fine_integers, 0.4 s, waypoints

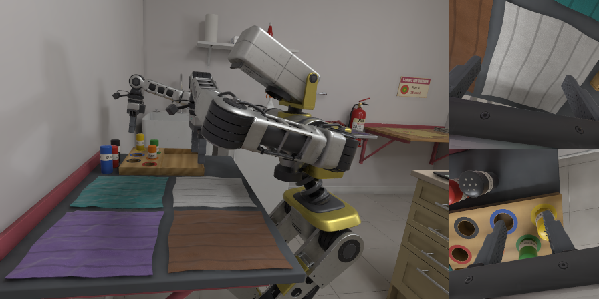R 558 -482 137, 12 -1 -99, -6 -100 0, 49. L 341 -17 150, 0 0 -100, 0 -100 0, 110. Base. Camera 480 744 363, -27 -93 -25, -96 26 6
55801,-48154,13670,31267,-997,1916,4921,34138,-1712,14974,31414,-4,26,11000,0,0,0

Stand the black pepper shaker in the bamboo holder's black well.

60793,-43764,13270,30951,-988,4521,4621,34148,-1702,14906,31417,-1,18,11000,-5,-2,0
